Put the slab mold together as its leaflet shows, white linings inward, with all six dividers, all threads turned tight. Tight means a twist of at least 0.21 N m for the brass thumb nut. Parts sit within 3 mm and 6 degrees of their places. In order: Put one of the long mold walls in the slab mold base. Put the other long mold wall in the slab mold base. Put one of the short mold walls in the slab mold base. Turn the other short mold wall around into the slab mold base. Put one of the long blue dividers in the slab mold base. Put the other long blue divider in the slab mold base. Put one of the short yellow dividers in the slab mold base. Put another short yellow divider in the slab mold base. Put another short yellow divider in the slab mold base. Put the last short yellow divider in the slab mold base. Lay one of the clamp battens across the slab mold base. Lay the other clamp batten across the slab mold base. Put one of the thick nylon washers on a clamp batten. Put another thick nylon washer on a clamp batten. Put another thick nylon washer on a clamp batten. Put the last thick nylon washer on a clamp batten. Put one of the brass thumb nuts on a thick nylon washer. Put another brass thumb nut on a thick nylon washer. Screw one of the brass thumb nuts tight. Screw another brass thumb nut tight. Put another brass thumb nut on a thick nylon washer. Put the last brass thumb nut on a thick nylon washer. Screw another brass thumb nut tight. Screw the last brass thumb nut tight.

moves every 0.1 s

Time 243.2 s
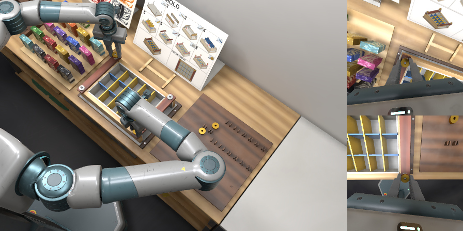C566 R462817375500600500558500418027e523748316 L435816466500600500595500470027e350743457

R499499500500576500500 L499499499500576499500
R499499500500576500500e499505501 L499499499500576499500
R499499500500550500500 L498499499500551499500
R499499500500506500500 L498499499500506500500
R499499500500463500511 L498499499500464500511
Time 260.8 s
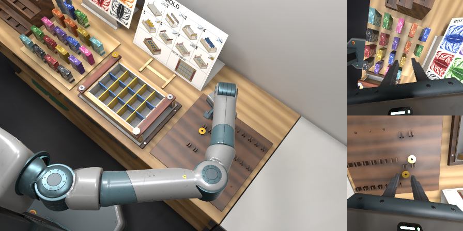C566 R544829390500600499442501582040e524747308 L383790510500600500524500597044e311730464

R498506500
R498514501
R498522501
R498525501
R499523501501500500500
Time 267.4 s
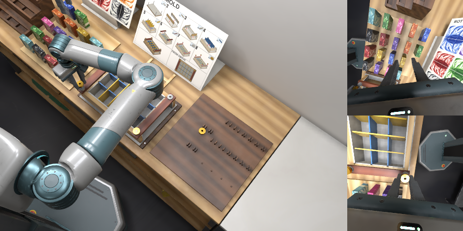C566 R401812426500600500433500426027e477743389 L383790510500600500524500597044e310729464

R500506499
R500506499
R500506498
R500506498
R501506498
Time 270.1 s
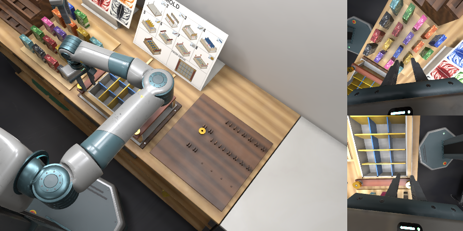C566 R414809422500600500422500437033e486741382 L386793496501600500484500599041e307731464

R569502476500524500500 L512507443499454500500
R569504476500524500500 L511508444499453500500
R568504476500524500500 L510508444499453501500
R569505476500524499500 L511508443499453501500
R569505476499524499500 L511508443499454500500
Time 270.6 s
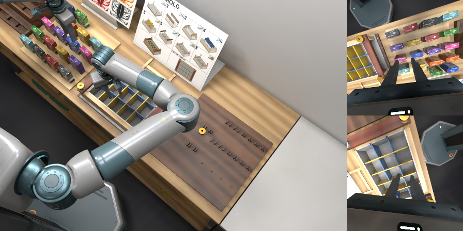C566 R439811414499600500407500463033e506743360 L390796476500600500432500574041e305732464

R570505476499525499500e533500442 L511508443499454500500e510502500
R569504476500525500500e530500440 L511508444499454500500
R569504476500524500500e526499441 L511507444499453500500
R569504476500524500500e523499441 L511507444499453500500
R569505476500524499500 L511507444499453500500
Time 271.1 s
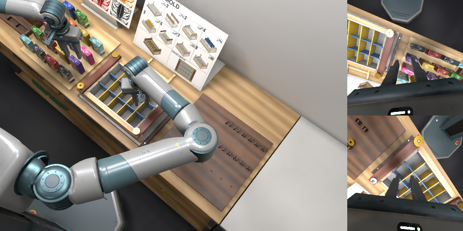C566 R470814403499600500400499500033e518743336 L395799451501600500401501511041e310733464

R569505476500524499500 L511508444499453500500
R568505476500524499500 L510508445499454500500
R569504477500524499500 L510508447499455500500
R568504477500524499500 L509508451499459500500
R568504477500524499500 L506511462499468500500
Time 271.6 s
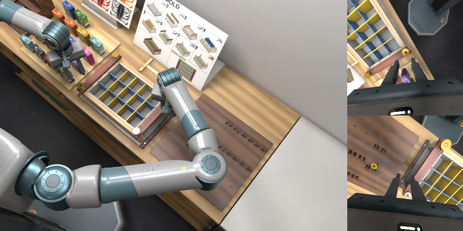C566 R498816394500600500406499533033e523743315 L400803430501600500412501452041e320735464

R568504477500525500500e503498466 L503514474499479500500
R568505477500524500500e502498470 L501512486499489500500
R566507477500524499500e501499473
R557516479500521499500e500504480
R546525483500517499500e500506488
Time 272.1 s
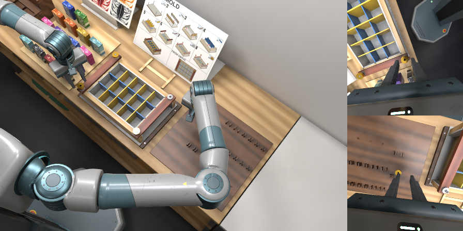C566 R524820386499600500421499562033e524743301 L401807425501600500420500440041e324737463

R530529489500511499500e499510496 L499499499500500500500
R517528494e499511500 L498499500
R506518498e500506504
Re500504503 Le500499499
hold
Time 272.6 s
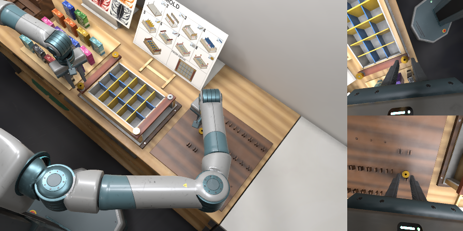C566 R530829384500600500426500567033e524745300 L401807425500600499420500440041e324738463

hold
hold
hold
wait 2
R497498501
R496498501
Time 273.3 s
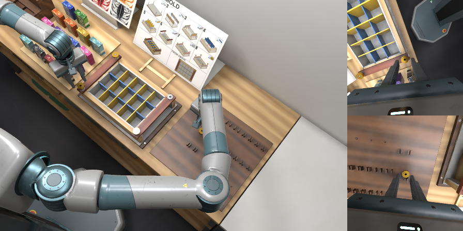C566 R530829384500600500426500567033e524745300 L401807425501600500420500440041e324737463

hold
hold
L499500500
hold
hold
R499507500
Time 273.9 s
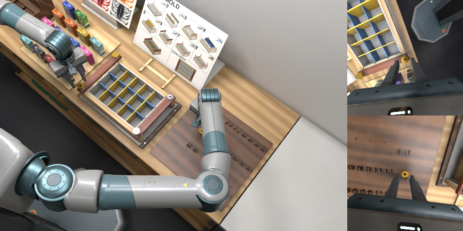C566 R529829384500600500426500567033e524745300 L401807426501600500420500440041e324737463

R499516500
R498522500
R499521499
R499514499
hold
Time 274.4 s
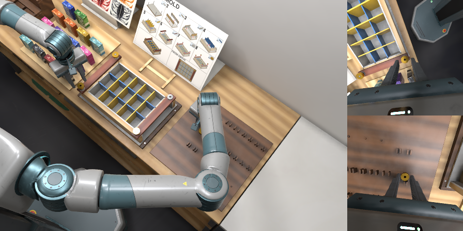C566 R529836384500600500426500567033e524748301 L401807426501600500420500440041e324737463

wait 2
L498499500
R499499500
hold
R499500500
R499502500
R498504500
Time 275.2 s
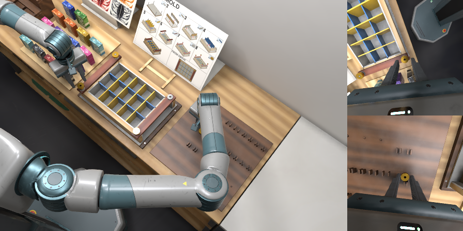C566 R530837384500600500426500567033e524749301 L401807426501600500420500440041e324737463

R498505500
R498506499
R499506499
hold
hold
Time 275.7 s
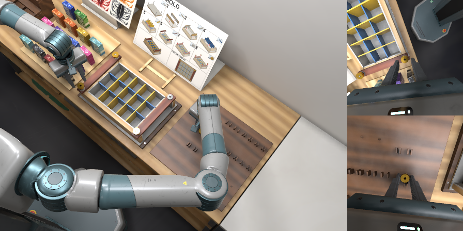C566 R529840384500600500426500567033e523750302 L401807426501600500420500440041e324737463

hold
hold
R498498500500500500467
hold
hold
hold
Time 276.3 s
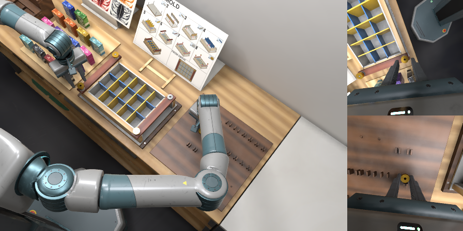C566 R529840384500600500426500567029e523750302 L401807426501600500420500440041e324737463

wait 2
R499489500 L499508499
R497478501500499500500 L500518500500499500500
R489465509500494500500 L500525500
R478457518500488500500 L499524500
R467456528500481500500 L499517500
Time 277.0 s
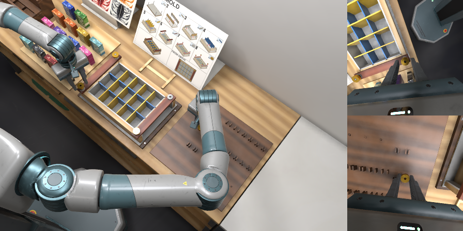C566 R528833386500600500424499565029e524747302 L401812426500600500420500440041e324741463

R459458535500476499500e499488534
R455460538500474500500e497488543
R454461540500473500500e496485545
R453462540500472500500
R454464540500472500500
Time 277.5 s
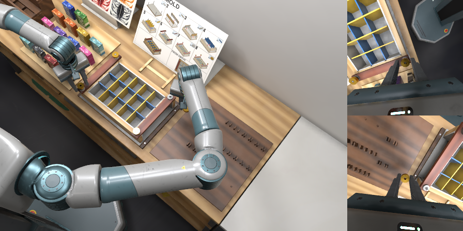C566 R512817400500600500407500536029e523742317 L401815426500600500420500440041e324743463

R455470538500473500500 L498499499
R458479536500476500500
R469495526500482500500
R481507515500489500500
R491511506 L499499499
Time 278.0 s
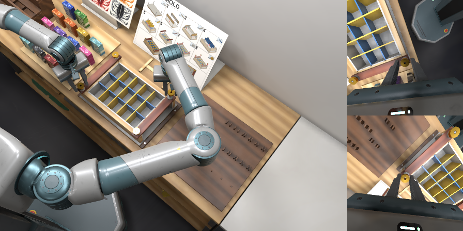C566 R496809415500600500400500503029e519740332 L401816426500600500420500440041e325743463

hold
hold
hold
hold
hold
R499501499
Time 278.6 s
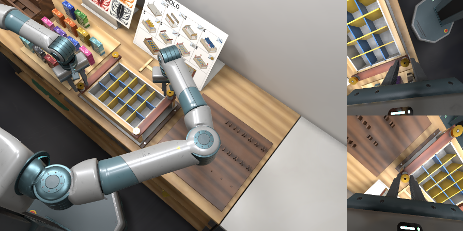C566 R495811415500600500400500501029e519741333 L401815426500600500420500440041e324743463

R499503499
R499505499
R499505500
R499506500
R499506500
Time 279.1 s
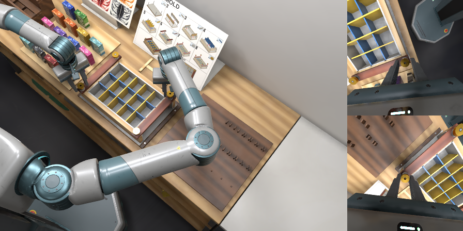C566 R495814415500600500400500501029e519742333 L401815426500600500420500440041e324743463

R499506499
R499505499
hold
hold
hold
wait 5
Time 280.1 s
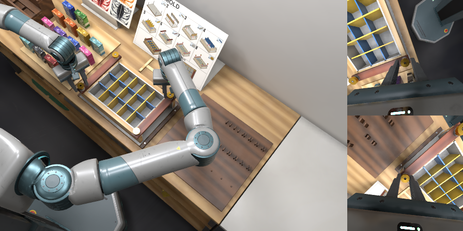C566 R495816415500600500400500501029e519743333 L401815426500600500420500440041e324743463

R498499500500523500500 L499499499500523500475
R498499500500546500500 L499499499500546500500
R498499500500565500500 L499499500500565499500
R498499500500571500500 L499499499500571499500e501494500
R498499500500573500500 L499499499500573499500
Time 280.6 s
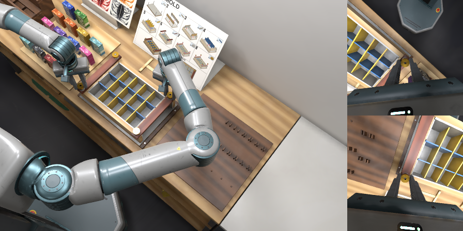C566 R495816415500600500417500556029e519744333 L401816426500600499400500493028e325742463

R498499500500573500500 L499499499501574499500
R498499500500574500500e499500503 L499499499500575499500
R498499500500574500500 L499499499500575499500
R498499500500574500500 L499499499500574499500
R498499500500574500500 L499499499500574499500e500496500
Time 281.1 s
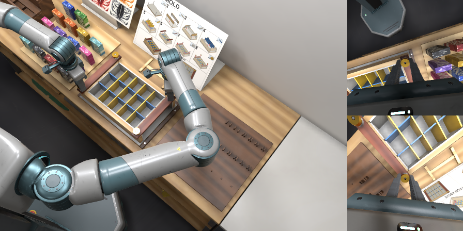C566 R495816415500600500505500600029e519744333 L401816426500600500443500582028e325740463

R498499500500574500500 L499499499500574499500
R498499500500574500500 L499499499500575499500
R498499500500574500500 L499499499500575499500e500496500
R498499500500574500500 L499499499500575499500
R498499500501574500500 L499499499500574500500
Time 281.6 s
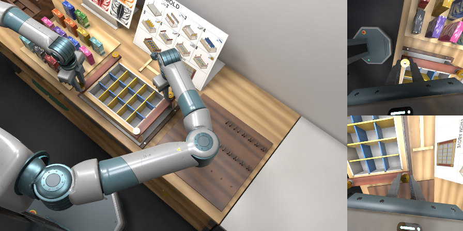C566 R495816415500600500588500547029e519746333 L401816426500600500542500591028e325738463

R498499500501574500500 L499499499500574500500e501495501
R498499500501574500500e499504502 L499499499500574500500
R498499500501574500500 L499499499500574499500
R498499500501574500500 L499499499500574499500
R498499500500574500500 L499499499500574499500
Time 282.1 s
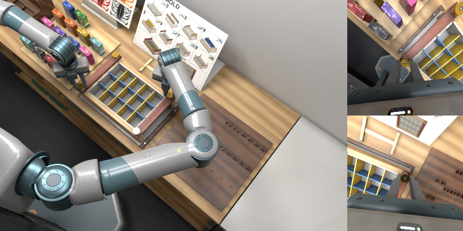C566 R495816415500600500586500449029e519747333 L401816426500600500599500511028e325736463

R498499500500574500500e499503502 L499499499500575499500e500497500
R498499500500574500500 L499499499500575499500
R498499500501574500500 L499499499500575499500
R498499500501574500500 L499499499500574499500
R498499500501574500500e499505501 L499499499500574499500e500497500
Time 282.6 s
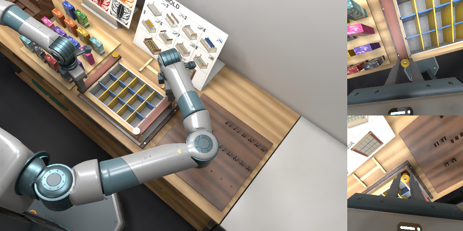C566 R495816415500600500511500401029e518749333 L401816426500600500568500426028e326735463

R498499500501574500500 L499499499500574499500
R498499500501573500500 L499499499500573499500
R498499500501541500500 L498499499500541500500
R498499500501496500510 L498499499500496500510
R498499500500456500509e500496502 L498499499500456500500e500502500
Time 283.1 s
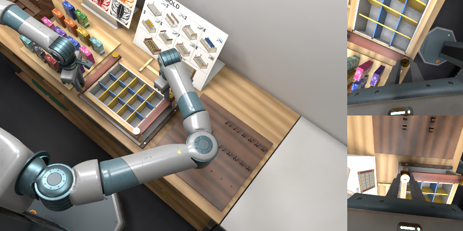C566 R495816415500600500433500426039e518750333 L401816426500600500491500400036e326734463

R499499499500435500500 L498499500499435500500
R500498499500427500500 L499500500499427500500
R499499499500425500500 L499500500499425500500e499505500
R499499499500424500500 L499500499500424500500
R499499500500424500500e500496501 L499499500500424501500
